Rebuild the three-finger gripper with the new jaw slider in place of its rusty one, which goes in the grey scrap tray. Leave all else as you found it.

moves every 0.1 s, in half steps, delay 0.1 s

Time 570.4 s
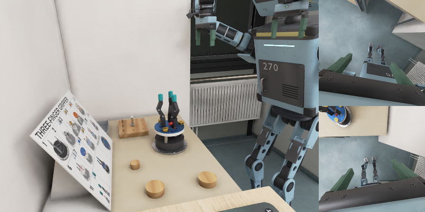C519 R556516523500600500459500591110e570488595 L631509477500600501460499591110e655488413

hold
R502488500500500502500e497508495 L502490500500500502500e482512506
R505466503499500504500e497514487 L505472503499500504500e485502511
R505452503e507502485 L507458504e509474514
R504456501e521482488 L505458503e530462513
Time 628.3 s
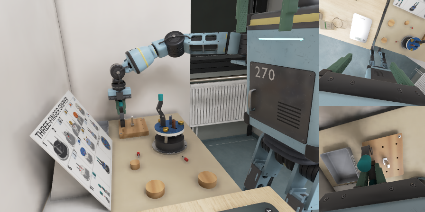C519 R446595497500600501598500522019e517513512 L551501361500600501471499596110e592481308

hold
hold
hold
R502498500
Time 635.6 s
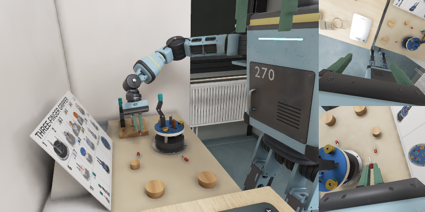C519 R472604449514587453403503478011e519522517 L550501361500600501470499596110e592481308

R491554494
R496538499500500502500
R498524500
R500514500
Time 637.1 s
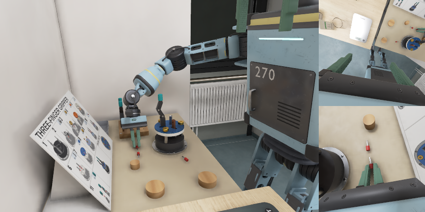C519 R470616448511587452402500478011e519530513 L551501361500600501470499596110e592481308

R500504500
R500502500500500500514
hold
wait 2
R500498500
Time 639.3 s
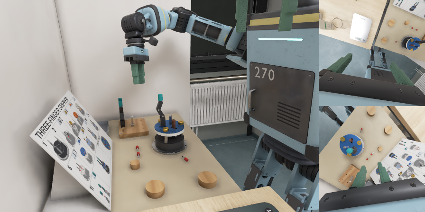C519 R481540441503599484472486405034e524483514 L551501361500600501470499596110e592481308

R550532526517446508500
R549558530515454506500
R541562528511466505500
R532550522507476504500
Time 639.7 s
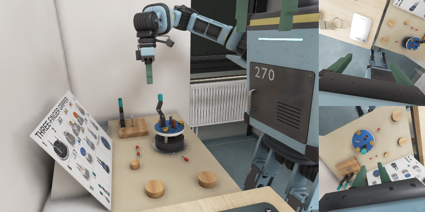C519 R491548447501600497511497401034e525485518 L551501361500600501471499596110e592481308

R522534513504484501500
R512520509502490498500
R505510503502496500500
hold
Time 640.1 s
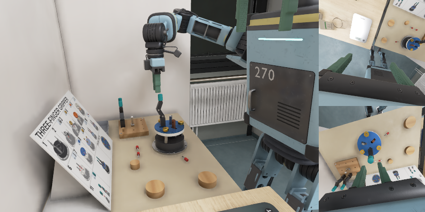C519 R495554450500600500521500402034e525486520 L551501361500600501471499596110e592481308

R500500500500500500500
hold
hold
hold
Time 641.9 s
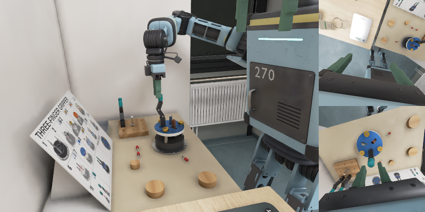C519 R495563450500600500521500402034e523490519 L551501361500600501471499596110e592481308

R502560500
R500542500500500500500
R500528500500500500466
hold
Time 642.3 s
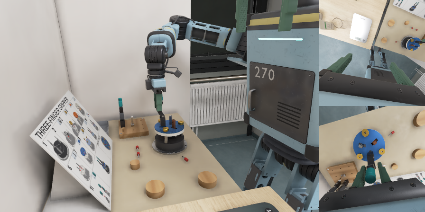C519 R495575450500600500521500402033e522495518 L550501361500600501471499596110e592481308

hold
R500500500
hold
R500496500
R500492500
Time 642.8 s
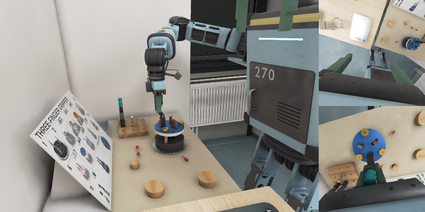C519 R495575450500600500521500402019e522495518 L551501361500600501471499596110e592481308

R500484500
R500478500
R500470500
R498466502500498500500
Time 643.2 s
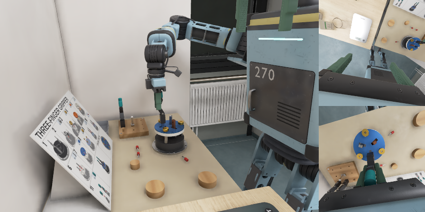C519 R495571450500600500521500402019e522493519 L551501361500600501471499596110e592481308

R490468506500490500500
R478476514500478498500
R458496523500458500500e501504504
R441514534500442500500e496520507
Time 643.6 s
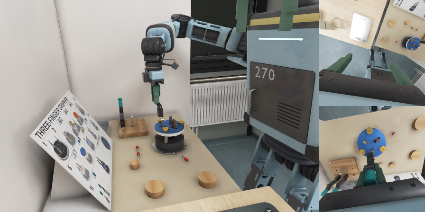C519 R492566452501600500533500406019e523492520 L551501361500600501471499596110e592481308

R429524539500428500500e491552512
R424530544500422500500e489568512
R419528547500420502500
R422528546500420502500
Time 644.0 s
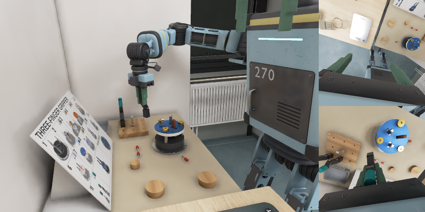C519 R476571460501600500577499436019e521501522 L550500361500600501471499596110e592481308

R425526542500420502500
R425528542500420502500
R429530539500426502500
R441532534500438502500
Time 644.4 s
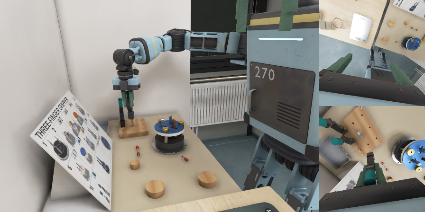C519 R460577470501600500599499490019e519508519 L551501361500600501471499596110e592481308

R455538525500454502500
R472542514500470500500
R486538507500484500500
R494528501
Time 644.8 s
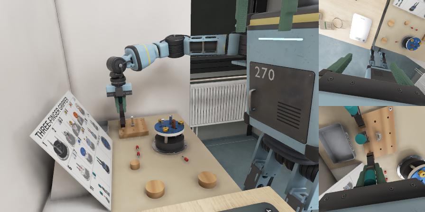C519 R451587475501600499598499521019e517516512 L550501361500600501471499596110e592481308

R498514500
hold
R500500500
hold
hold
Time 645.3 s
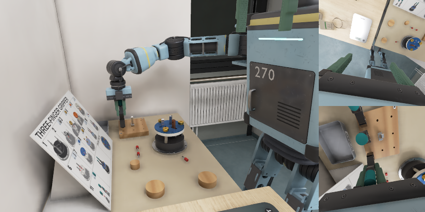C519 R451588475501600499598500521019e517517511 L551501361500600501471499596110e592481308

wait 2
R502500500
hold
R502500500
hold
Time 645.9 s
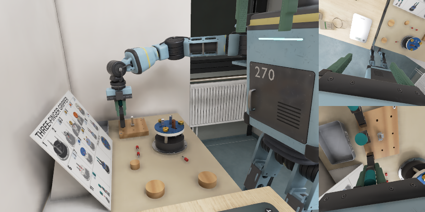C519 R451589475501600499598500521019e517517512 L551501361500600501471499596110e592481308

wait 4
R500502500
R500504500
R498506500
R498506500
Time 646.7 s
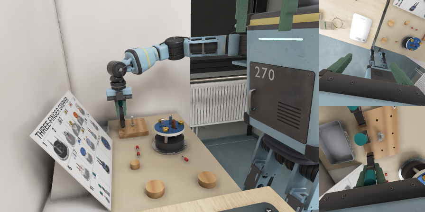C519 R451589475501600499598500521019e517517512 L551501361500600501471499596110e592481308

R500508500
R500510502
R500510502
R500510500
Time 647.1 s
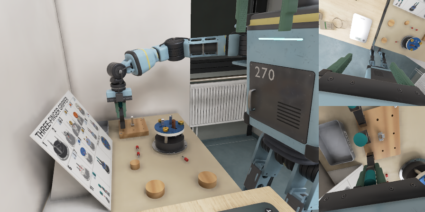C519 R451591475501600499598500521019e517519511 L551501361500600501471499596110e592481308

R500510498
R500510500
R500508500
R500508500
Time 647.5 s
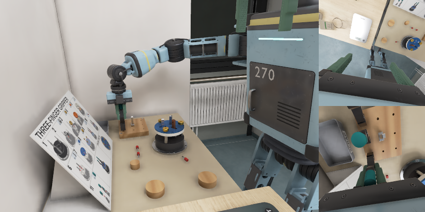C519 R451594475501600499598500521019e517520511 L550501361500600501471499596110e592481308

R500510500
R500512500
R500508500
hold
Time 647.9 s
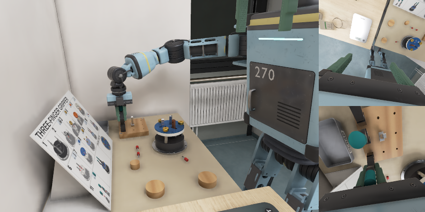C519 R451595475501600499598500521019e517521510 L551501361500600501471499596110e592481308

hold
hold
R500504500500500500515
hold
hold
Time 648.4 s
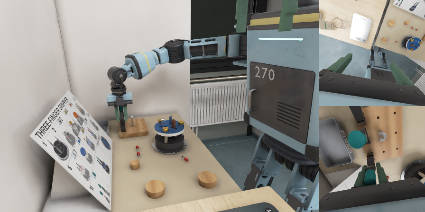C519 R451596475501600499598500521034e517521510 L550501361500600501470499596110e592481308

R500498500
R500490500
R500476500
R500450500
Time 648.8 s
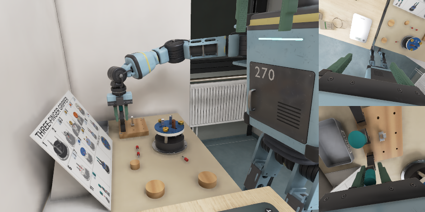C519 R451595475500600499598500521034e517521510 L551501361500600501471499596110e592481308

R500422498500502500500
R499412485500518500500
R498426465500544500500
R503450449500566498500e493468468
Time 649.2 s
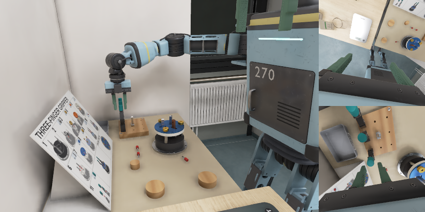C519 R451579473500600499599500511034e517513512 L551500361500600501471499596110e592481308

R515468444500582498500
R530480449500590500500
R546490461500588500500
R555496474500586500500
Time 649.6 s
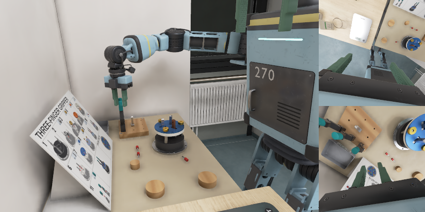C519 R455572462500600499588500452034e516508508 L550501361500600501470499596110e592481308

R562500479500584498500
R566500482500584498500
R569504487500584500500e513478532
R571506494500586500500
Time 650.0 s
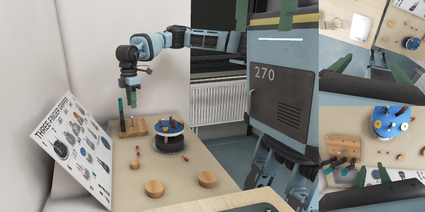C519 R471572457500600500536500407034e519503516 L550501361500600501471499596110e592481308

R574508500500590498500
R574516509500590498500
R571518514500590500500
R568520518500586500500e516492537
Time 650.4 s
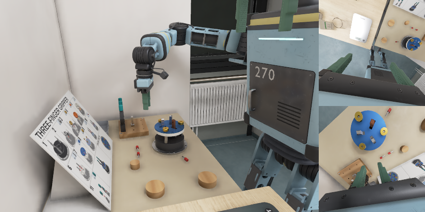C519 R487575459499600500471500404034e523501525 L550501361500600501470499596110e592481308

R562526516498578498500e514496530
R544534512498558498500
R529540509500536498500
R515536506500518500500
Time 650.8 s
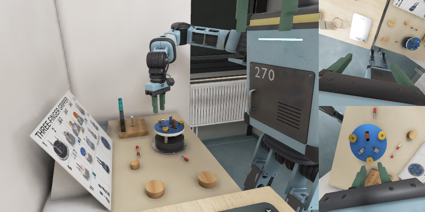C519 R497582461500600500432500426034e525502529 L551500361500600501471499596110e592481308

R506524501500506500500
R500512500
hold
hold
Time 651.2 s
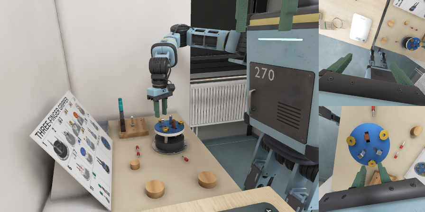C519 R498586462500600500430500428034e525503529 L551501361500600501470499596110e592481308

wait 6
R500508500
R500518500
R500526500502502500500
R498530498
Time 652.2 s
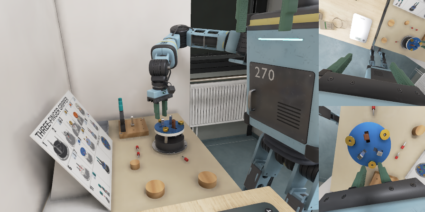C519 R498588462500600500430500428034e524504529 L551501361500600501471499596110e592481308

R498524498
R500516500500500500482
hold
hold
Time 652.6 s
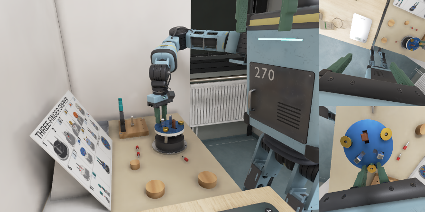C519 R498593461500600501430500429024e523506527 L551501361500600501471499596110e592481308

hold
R498500500500492500500
R498500500500454500500
R498500500500414500500e502498500
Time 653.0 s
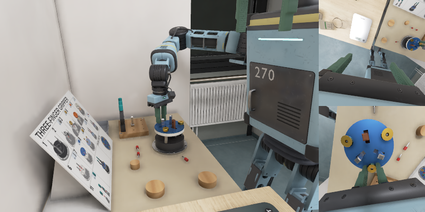C519 R498593461500600501441501419024e523507527 L551501361500600501471499596110e592481308

R498500500500394500500
R498500500500388500500
R498500500500390500500e500498500
R498500500500388500500
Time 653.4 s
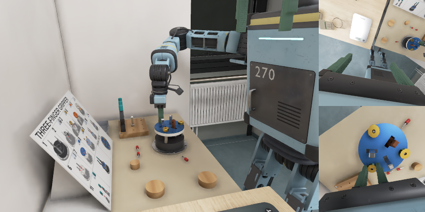C519 R498593462500600500517500402024e523506528 L551501361500600501471499596110e592481308

R498500498500388500500
R498500498500388500500e500500500
R498500498500390500500
R498500498500390500500
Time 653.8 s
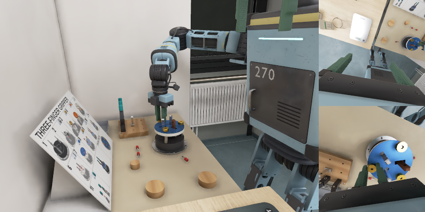C519 R498593462500600500585500447024e524507528 L551500361500600501471499596110e592481308

R498500498498388500500e500500500
R498500498498388500500
R500500498500390500500
R500500498500390500500
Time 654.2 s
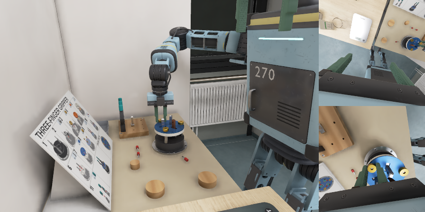C519 R498593462500600500597500526024e524507528 L551501361500600501470499596110e592481308

R501500496500388500500e498498498
R500500498500388500500
R500500498500388500500
R500500498500388500500e500498500
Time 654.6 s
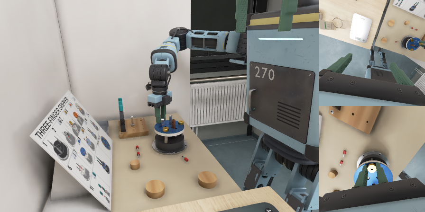C519 R497593462500600500545500589024e524507528 L550501361500600501470499596110e592481308

R502500498500390500500
R502500498500390500500
R502500498500390498500
R502500498500390498500e498498498
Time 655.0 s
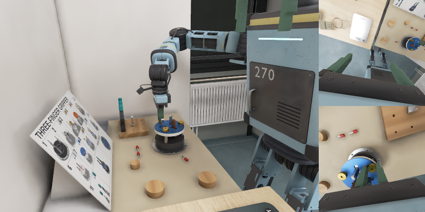C519 R497593461500600500475500597024e524507528 L550501361500600501471499596110e592481308

R502500498500390500500
R502500500500396500500
R502500500500434500500
hold
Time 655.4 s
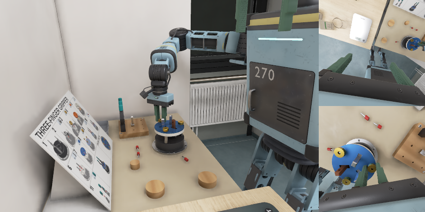C519 R498592461500600500415500553024e523508528 L550501361500600501470499596110e592481308

hold
hold
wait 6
R500500500500548500515e498494498
R500500500500594500507
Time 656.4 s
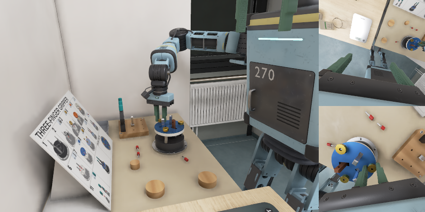C519 R498592461500600500413500549024e523508528 L550501361500600501471499596110e592481308

R500500500500612500500
R500498500500616500500e502496500
R500500500500616500500
R498500500500614500500
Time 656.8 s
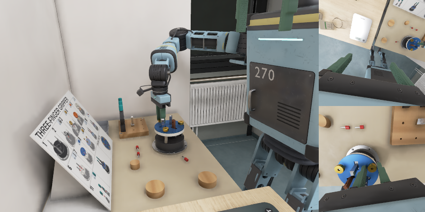C519 R498592461500600500482500598031e523507528 L551500361500600501471499596110e592481308

R500502500500614500500e500498500
R500498500500614500500
R500498500500612500500
R500502502500614500500e500498500
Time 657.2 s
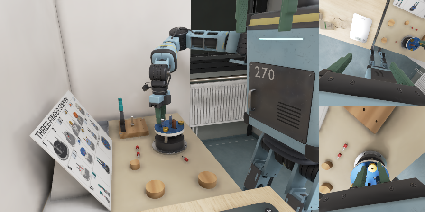C519 R498592461500600500553500585031e523507528 L550501361500600501470499596110e592481308

R500500500500614500500
R500500500500614500500
R500500500500614500500e500498500
R500500500500614500500
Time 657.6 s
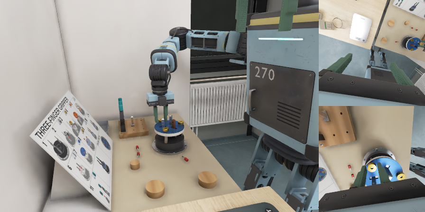C519 R498593461500600500600500505031e523507528 L551501361500600501471499596110e592481308

R500500500500616500500
R500502500500616500500e500498500
R500500500500614500500
R500498500500614500500
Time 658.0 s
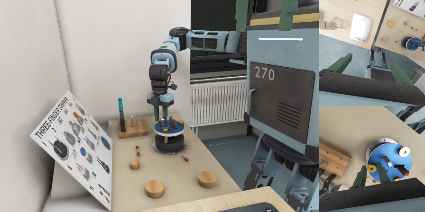C519 R498593461500600500569500428031e523506528 L551501361500600501471499596110e592481308

R500500500500614500500e500496498
R500500500500612500500
R500500500500614500500
R502502500500614500500e498498498
